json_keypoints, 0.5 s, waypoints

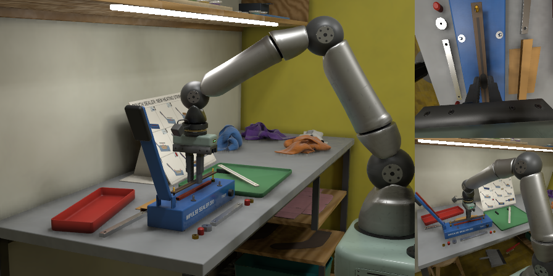R 524 151 94, 0 0 -100, 100 0 0, 15. Camera -116 1472 452, 41 -90 -17, -91 -42 1
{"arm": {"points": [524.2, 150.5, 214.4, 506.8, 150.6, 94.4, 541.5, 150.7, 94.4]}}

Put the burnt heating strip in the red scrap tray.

{"arm": {"points": [574.1, 178.7, 236.1, 564.3, 178.9, 116.0, 584.3, 178.7, 116.1]}}
